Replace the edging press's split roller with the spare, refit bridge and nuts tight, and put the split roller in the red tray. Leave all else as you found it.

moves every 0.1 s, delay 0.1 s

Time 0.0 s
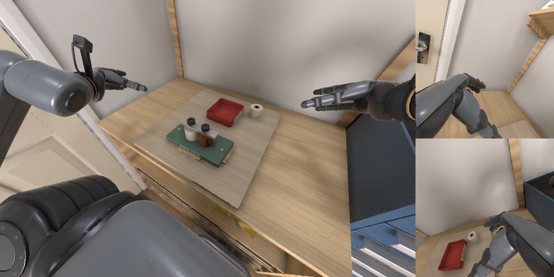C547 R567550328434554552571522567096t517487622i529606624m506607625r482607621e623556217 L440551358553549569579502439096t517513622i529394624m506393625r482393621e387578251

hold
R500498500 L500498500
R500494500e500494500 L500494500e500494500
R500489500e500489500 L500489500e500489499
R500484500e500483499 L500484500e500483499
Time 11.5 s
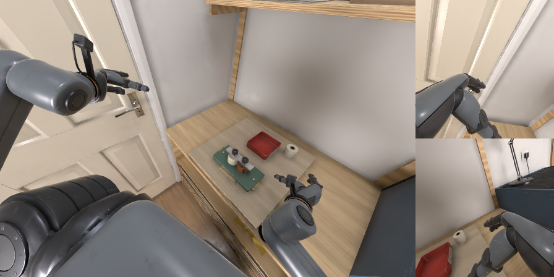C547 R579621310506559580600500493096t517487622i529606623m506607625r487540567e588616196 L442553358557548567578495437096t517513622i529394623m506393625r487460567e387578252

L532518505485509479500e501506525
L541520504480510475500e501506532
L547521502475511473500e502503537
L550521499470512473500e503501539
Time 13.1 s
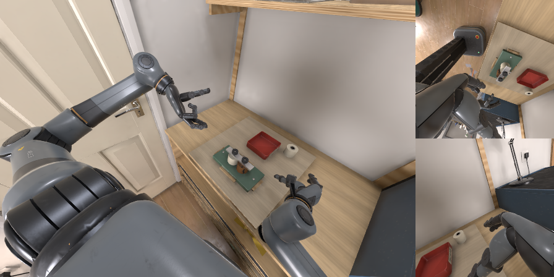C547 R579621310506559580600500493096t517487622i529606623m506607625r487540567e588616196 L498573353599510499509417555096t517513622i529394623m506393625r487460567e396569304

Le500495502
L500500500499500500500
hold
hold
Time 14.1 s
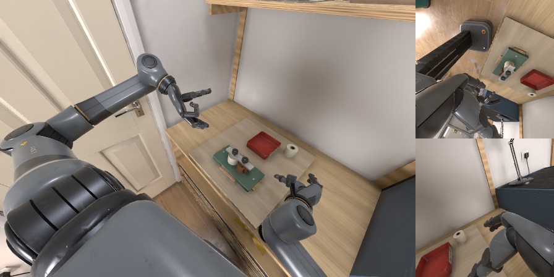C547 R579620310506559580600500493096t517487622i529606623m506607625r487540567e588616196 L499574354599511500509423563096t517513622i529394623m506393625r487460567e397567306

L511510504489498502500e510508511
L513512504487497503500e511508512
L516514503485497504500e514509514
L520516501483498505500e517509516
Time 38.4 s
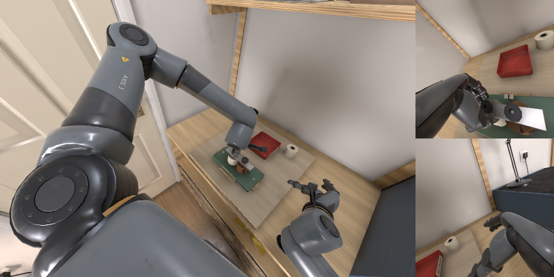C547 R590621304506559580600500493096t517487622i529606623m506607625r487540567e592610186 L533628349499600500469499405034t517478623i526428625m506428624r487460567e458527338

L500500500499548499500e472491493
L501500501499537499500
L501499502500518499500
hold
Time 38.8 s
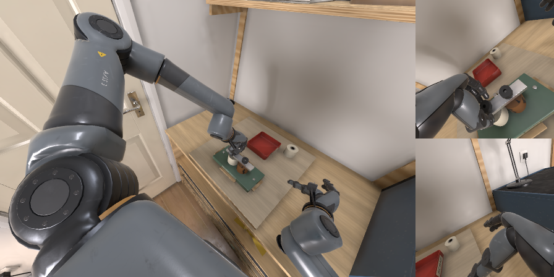C547 R590621304506559580600500493096t517487622i529606623m506607625r487540567e592611186 L533628348500600500419500441034t517478623i526428625m506428624r487460567e446523335

hold
hold
hold
Lt500499500i500502500m500502500
L499500500t500496500i500505500m500505500
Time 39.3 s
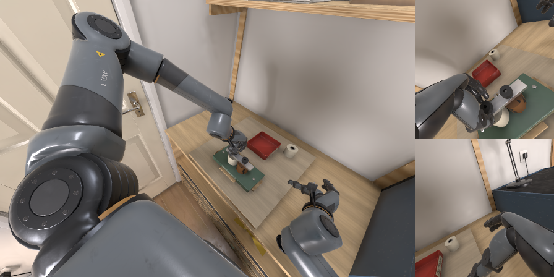C547 R590621304506559580600500493096t517487622i529606623m506607625r487540567e592611186 L533628349500600500419500442034t517478623i526428625m506428624r487460567e445523335

hold
L500500500500499500500t500496500i500505500m500505500
Lt500497500i500505500m500505500
L500500500500499500500t500497500i500505500m500501500
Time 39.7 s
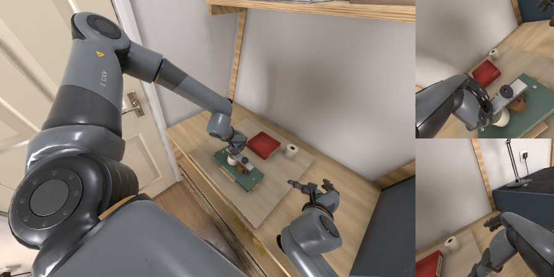C547 R590621304506559580600500493096t517487622i529606623m506607625r487540567e592611186 L533628349500600500419500441025t517474623i525433625m506433625r487460567e445523335

L500500500500496500500t500496499i500502499m500502499
L499500499500489500500t501485496i500507498m500507497r500500498
L499501500500471501500t503475492i499511496m500512495r500500497
L500501500500453501500t502480494i499510497m500511496e527508507
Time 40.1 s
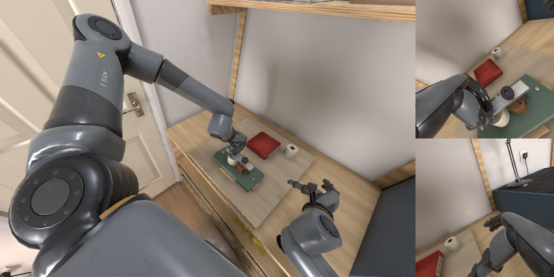C547 R590621304506559580600500493096t517487622i529606623m506607625r487540567e592611186 L533628349500600500424500435022t517473623i525435625m506434625r487460566e445524335

L500500501501443500500t503478493i499512496m500512495r500500497
L500500501501441501500t503476491i499513495m500514494r500500497
L500501500501440501500t503474490i499514495r500500497e548514504
L499501500501440501500i499513496r500500497
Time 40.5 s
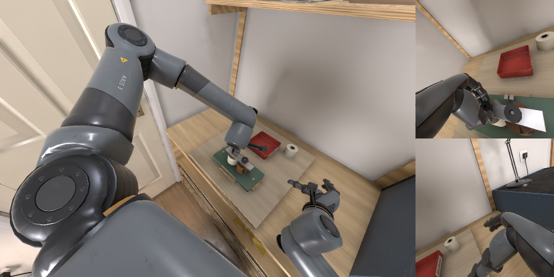C547 R590620304506559580600500493096t517487622i529606623m506607625r487540567e592611186 L533628349500600499492499400020t517472623i525436624m506434624r487460562e459528338

L499500500501441501500
L499500499501441501500t503475491r500499497
L499501499500441500500
L499501499500441500500
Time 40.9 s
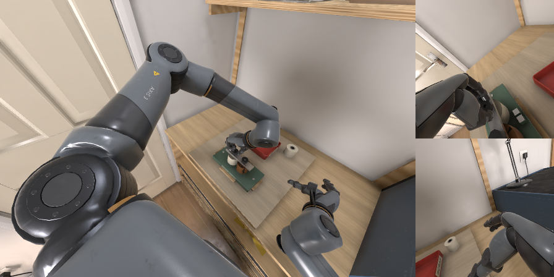C547 R590621304506559580600500493096t517487622i529606623m506607625r487540567e592611186 L533628349500600500573500432020t517471623i525435624m506434624r487459559e476537338

L499500498500441500500i499514495r500499499
L500501498500441501500e505523500
L500501498500441500500
L500500497501441500500
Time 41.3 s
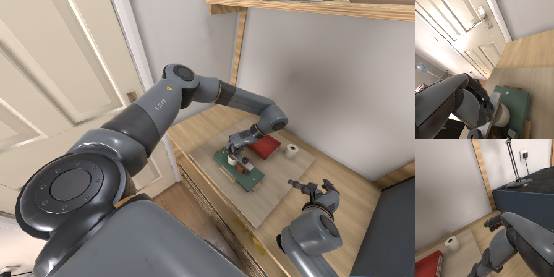C547 R590621304506559580600500493096t517487622i529606623m506607625r487540567e592611186 L533628349500600500599500515020t518471623i525435624m506434624r487458557e481548338

R500500498 L501500497500441500500
L501500497500441499500
L501500497501441499500
L501500497501440500500e456503505
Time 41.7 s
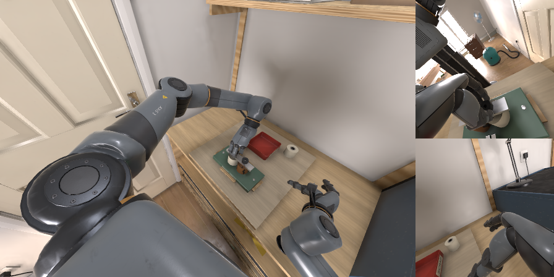C547 R590621304506559580600500493096t517487622i529606623m506607625r487540567e592610185 L533629349499600500551500586020t518471623i525436624m506435624r487458557e473556340

L502500498500440500500
L502500498500440499500t501474490m500512495r500499499
L502500499501440499500
L501500499501440499500
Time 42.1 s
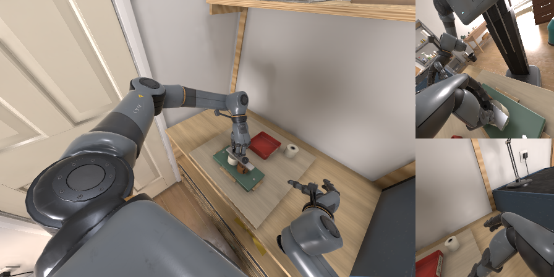C547 R590621304506559580600500493096t517487622i529606623m506607625r487540567e592610186 L533628349499600500464500593020t518472623i525436624m506436624r486457557e453556341

L501500499501441499500
L501500500501444500500e467475489
Re501499500 L501500500500463499500
R501501501 L501500501500485499500
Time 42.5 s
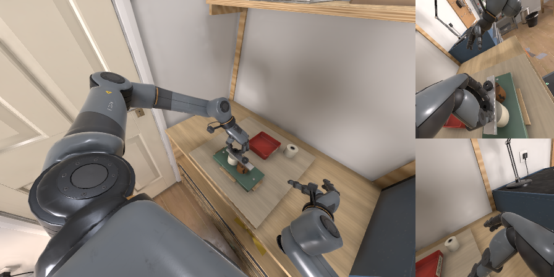C547 R590621304506559581600500493096t517487622i529606623m506607625r487540567e592611186 L533628349499600500405499533020t516472623i525437624m506435624r486457556e434549337

R500501501500500500500
L501500501
Lt502477492i499510497m500511496
Lt501490498i500504499m500505499
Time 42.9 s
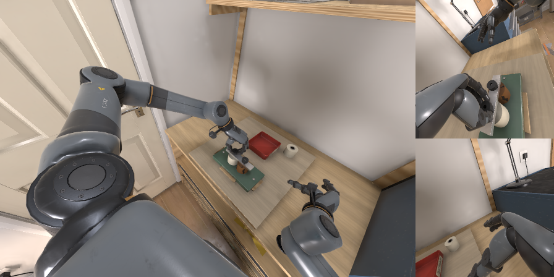C547 R590621304506559581600500493096t517487622i529606623m506607625r487540567e593610186 L533628349500600500402500519020t516472623i525437624m506435624r486457556e432547336

Lt500501500i500499500m500499500
L500500501500501500500t500501500
L500501501500502500500t500501500i500498500m500498500
L500501501500504500500t500501500i500498500m500498500
L500500500500509500500t500503500i500496500m500496500
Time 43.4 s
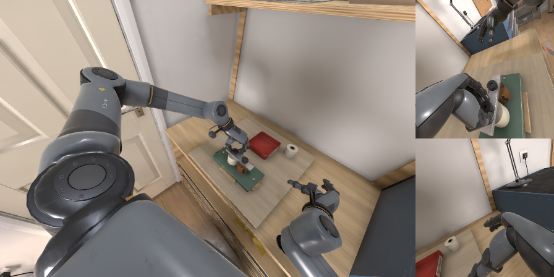C547 R590621304506559581600500493096t517487622i529606623m506607625r487540567e592610186 L533628349500600500402500521025t516475623i525435624m506433624r486457556e432547336

L500500500500525500500t500504500
L500500500500543500500t500503500
L501500500499552500500t500501500i500498500m500499500r500502504
L502500500499554500500i500498500m500499500r500501505
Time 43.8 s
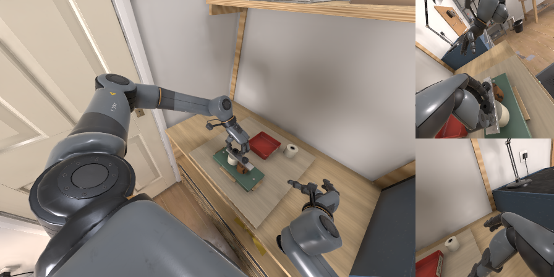C547 R590621304506559581600500493096t517487622i529606623m506607625r487540567e593610186 L533628349500600500422500563032t516478623i526431624m506430624r486457556e437552338

R501500500 L501500500500554500500r500501505
L500499500500554500500i500498500r500501506e551502505
L500499499500555500500
L501500500500555500500r500501504
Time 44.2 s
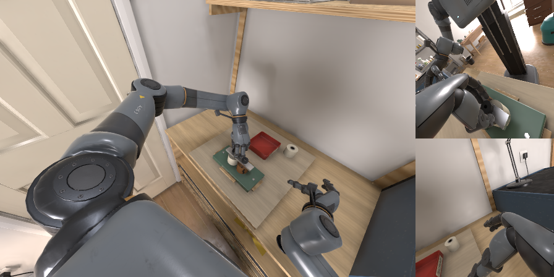C547 R590621304506559581600500493096t517487622i529606623m506607625r487540567e592611186 L533628349501600500492501600033t516478623i526429624m506429624r487459563e457557341

L500500500500554501500
L500499500501554501500
L500500500501555500500r500500501
L500500500501555500500
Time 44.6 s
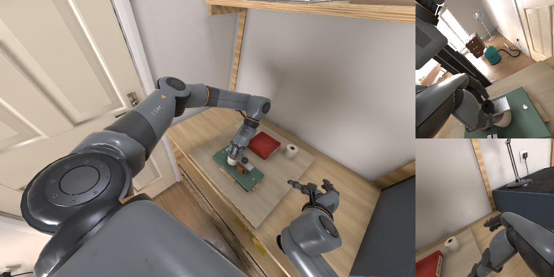C547 R590621304506559581600500493096t517487622i529606623m506607625r487540567e592610186 L533628349501600499567500574033t516478623i526428624m506429624r487460566e474555340

L500500501501554501500
L499500501501554501500
L499499500500554500500e503475498
L499499500500554500500
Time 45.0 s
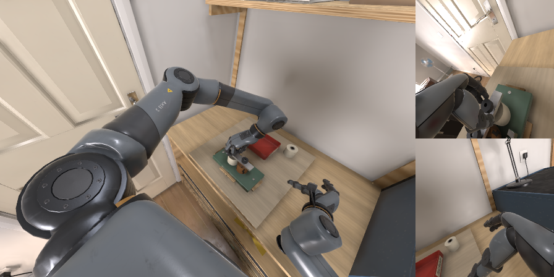C547 R590621304506559581600500493096t517487622i529606623m506607625r487540567e592610186 L533629349500600499600500501033t516478623i526428624m506429624r487460567e480548338

L500499500500554500500
L500499500500554500500
L499500500500554500500
L499500500499553500500
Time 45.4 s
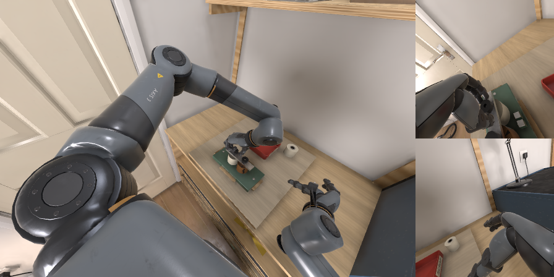C547 R590620304506559581600500493096t517487622i529606623m506607625r487540567e592610186 L533628349500600500569500428033t516478623i526428624m506429624r487460567e477537338

L499499500499553500500
L500499500499552499500
L500499499500535499500
L499499499500514500500
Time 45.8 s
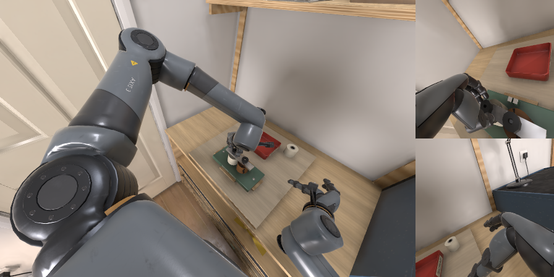C547 R590620304506559581600500493096t517487622i529606623m506607625r487540567e593610186 L533627349500600500499500400033t516478623i526428624m506429624r487460567e463529338

L501500500
hold
hold
hold
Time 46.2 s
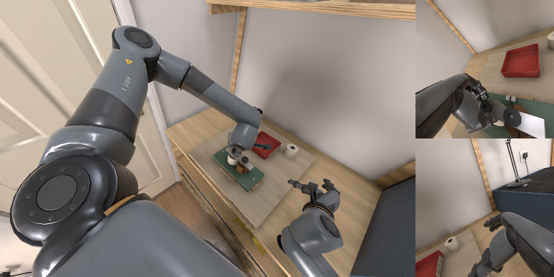C547 R590620304506559581600500493096t517487622i529606623m506607625r487540567e592610186 L533627349500600500493500400033t516478623i526428624m506429624r487460567e460528338

hold
L498500501
hold
hold
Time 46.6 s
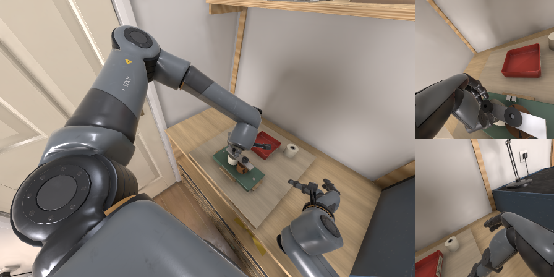C547 R590620304506559581600500493096t517487622i529606623m506607625r487540567e592610186 L533627349500600500494500400033t516478623i526428624m506429624r487460567e460528338

hold
Lt501497500i500503500m500504500
Lt501496500
Li500503500m500504500
L500500500500499500500t500497500i500503500m500504500
Lm500504500
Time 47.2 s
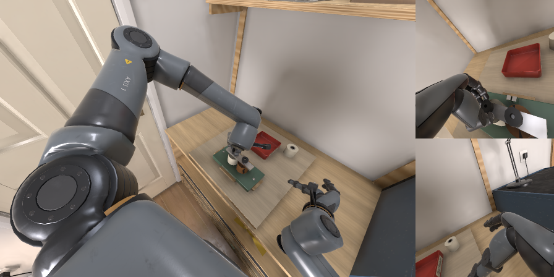C547 R590620304506559581600500493096t517487622i529606623m506607625r487540567e592610186 L533627349500600500494500400026t517475623i526431624m506433624r487460567e459528338

Lt500497500i500500501m500504500
Lt500501500i500499500m500500499
L500500499500499500500t501490498i500505499m500504498r500500498
L500500499500495500500t502481495i499509498m500508497r500500497
L500500500500489500500t501484496i499508498
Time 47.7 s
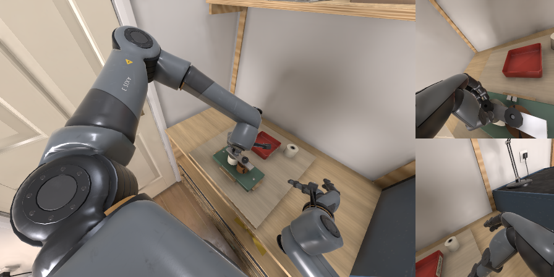C547 R590620304506559581600500493096t517487622i529606623m506607625r487540567e592610186 L533627349500600500496500400022t517472623i525432624m506435624r487460566e460528338

L500500500500472500500t502483495i499509498m500509497r500500497e523505501
L501500501501455500500r500500497
L501500501501448501500t503479493i499512497m500510496r500500497
L500500500500446501500t503476492i499513497m500511496r500500497
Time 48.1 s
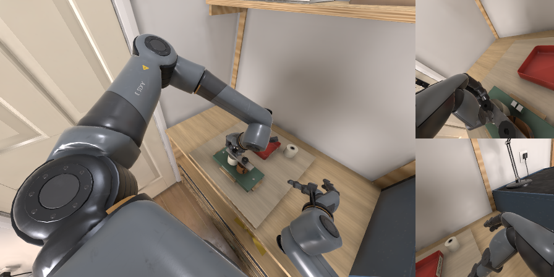C547 R590621304506559581600500493096t517487622i529606623m506607625r487540567e592610186 L533628349500600500544500410020t516472623i525433624m506437624r487460562e469532339

L500500500500446500500t504473490i499514496m500513495r500500497
L500500501501446500500
L500500500501446501500t505473490r500499498
L500500500500446500500
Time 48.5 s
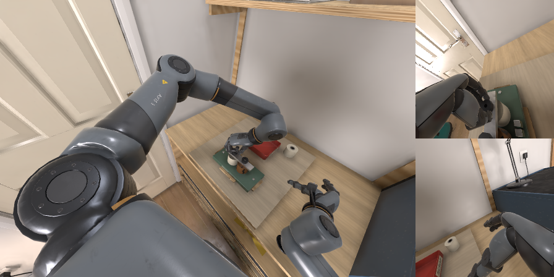C547 R590621304506559581600500493096t517487622i529606623m506607625r487540567e592610186 L533628349500600500596500471019t515471623i525434625m506437624r487460559e479541338

L499500500500446500500
L499500500501446500500r500499499
L499500500501447500500
L499500500500447500500e483512504
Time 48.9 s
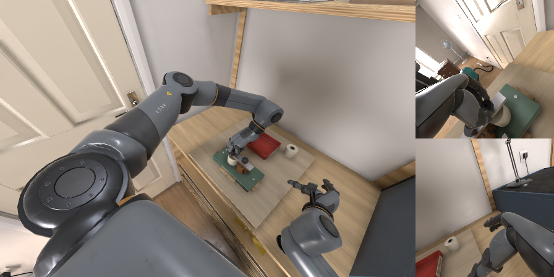C547 R590621304506559581600500493096t517487622i529606623m506607625r487540567e592610186 L533628349500600500587500550019t516471623i525434625m506437624r487458557e479551339

L499500500500446500500
L498500499501446500500
L498500499501446500500
L498500499501446500500
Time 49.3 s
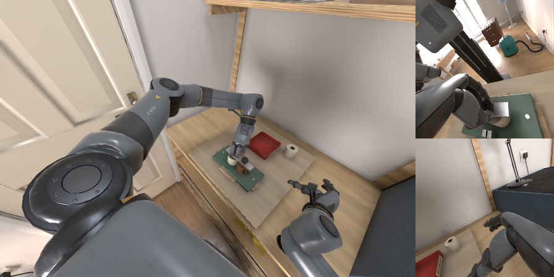C547 R590621304506559581600500493096t517487622i529606623m506607625r487540567e592610186 L533628349499600500524500597019t516471623i525434625m506438624r487458557e469556340

L498500499500446500500
L498500499500446499500
L498500499501446500500
L499500498501446500500e454485491
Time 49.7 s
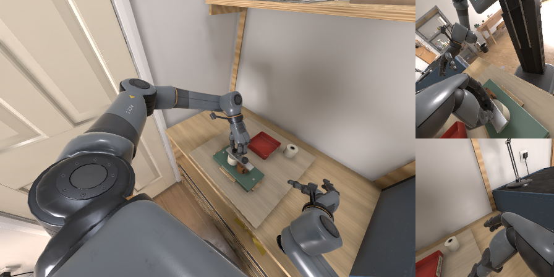C547 R590621304506559581600500493096t517487622i529606623m506607625r487540567e592610186 L533628349499600499445500584019t516471623i525434625m506437624r487458557e449556340

L499500498501446500500
L499499498501450499500
L499497498501469499500
L499494498501489499500t506473490r500499499
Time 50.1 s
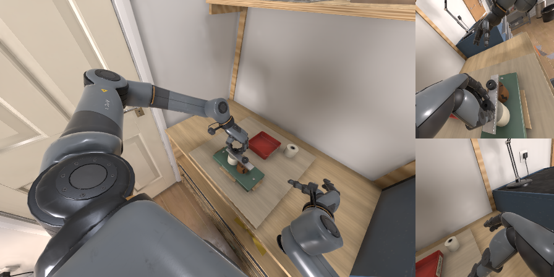C547 R590620304506559581600500493096t517487622i529606623m506607625r487540567e592610186 L532627350500600499403500524019t516471623i525433625m506437624r487458557e433548336

L500496498
hold
L500499498
hold
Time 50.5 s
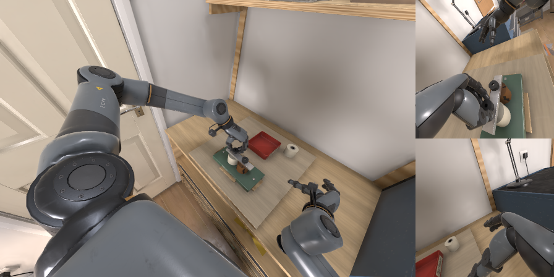C547 R590620304506559581600500493096t517487622i529606623m506607625r487540567e592610186 L532626349500600499402500519019t518471623i525433625m506438624r486457556e431546335

L499497498t504474490m500511495
L499488499t503476492i499513496m500510496
L498479499500503500500t503478492i499512496m500509496
L493480501500512500500t503479493
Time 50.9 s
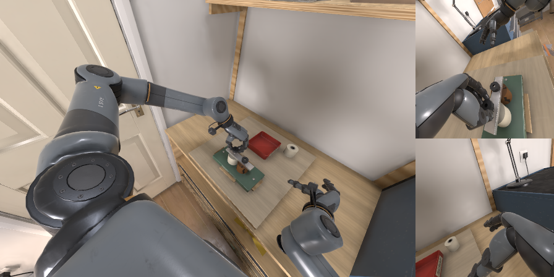C547 R590620304506559581600500493096t517487622i529606623m506607625r487540567e592610186 L532623349500600499402500520019t518471623i525433625m506438624r486457556e430545335

L486488503500521500500t502480494i499511497m500508497
L480496505500530500500t502481494
L477499506500536500500
L475500506500540500500t502482494
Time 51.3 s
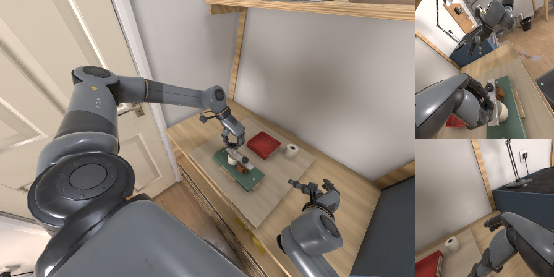C547 R590620304506559581600500493096t517487622i529606623m506607625r487540567e592610186 L525618351500600500415500553020t518471623i525433625m506438624r486457556e430546335

L473500507499542500500i499511497m500508497
L473500507499542500500e518503507
L473500507500542500500t502482495m500507497e517498506
L472500506500543500500
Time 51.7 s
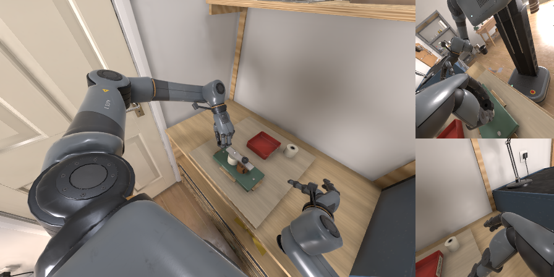C547 R590620304506559581600500493096t517487622i529606623m506607625r487540567e592611186 L514618354501600499461501592020t518471623i525433625m506437624r486457556e435549337

L472500506500543501500
L473500507500543501500
L473501507500542501500
L473503507501542501500
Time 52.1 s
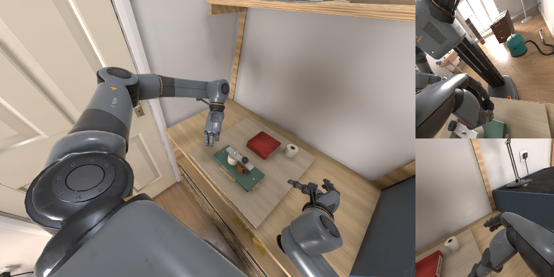C547 R590620304506559581600500493096t517487622i529606623m506607625r487540567e592610186 L502618357501600499524501597020t518471623i525433625m506437624r486457556e440548339

L475506506501542500500
L480517505500540500500
L486529503500537501500
L493539502501532501500
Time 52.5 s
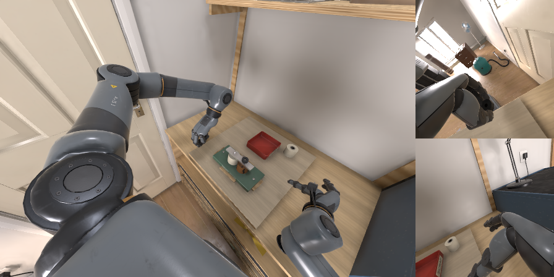C547 R590620304506559581600500493096t517487622i529606623m506607625r487540567e593610186 L492624359501600499575500566020t518471623i525433625m506437624r486457556e441546339

L498543501501528500500e512508503
L499542499500524500500
L500537499500520500500
L499528499500514500500
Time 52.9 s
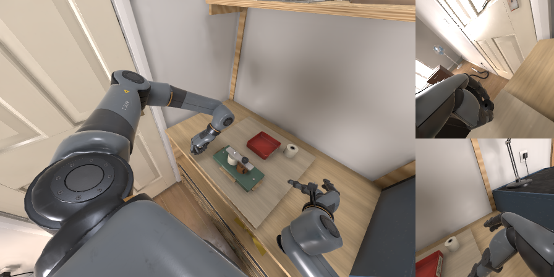C547 R590621304506559581600500493096t517487622i529606623m506607625r487540567e592610186 L491642359500600499595501531020t518471623i525433625m506437624r486457556e446551340

L500519500501508500500t501483495i499510497
L500514500
L500511500
hold
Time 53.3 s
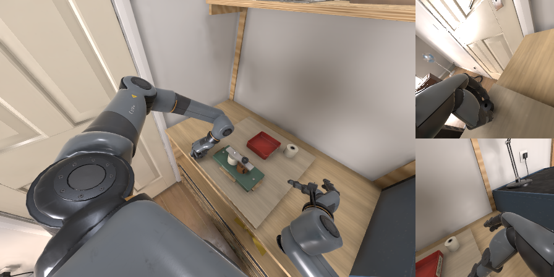C547 R590621304506559581600500493096t517487622i529606623m506607625r487540567e592610186 L491650359500600500598500521020t517471623i525433624m506437624r486457556e449555341

L500502500
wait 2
Lt501491498i500505499m500504499
Lt501500500i500501500m500501500
L500502500500501500500t500501500i500499500m500499500
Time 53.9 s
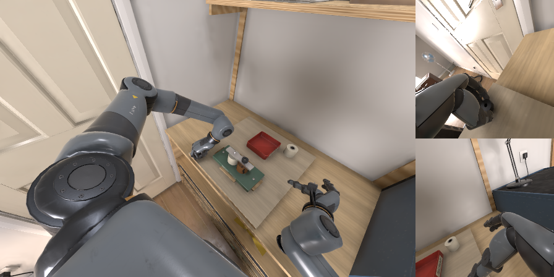C547 R590621304506559581600500493096t517487622i529606623m506607625r487540567e592610186 L491650359500600500598500521020t517472623i525433625m506437624r486457556e449555341

Lt500501500i500498500m500498500
Lt500502500i500498500m500498500
Lt500502500i500497500m500497500
L499500500t500508500i501492500m500490500r500502504
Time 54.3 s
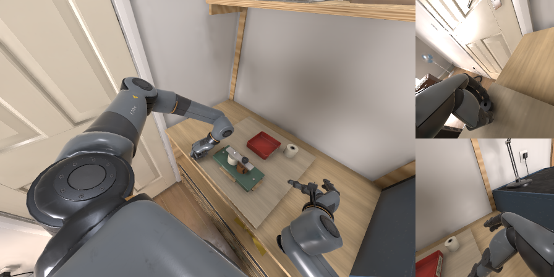C547 R590621304506559581600500493096t517487622i529606623m506607625r487540567e592610186 L491651359500600500598500520025t517474623i526430625m506435624r486457556e449556341

L499498500t500509500m500489500r500503506
L500488500500502500500i500496500r500502507
L501477500500506500500r500501506
L501469500500515500500r500500504
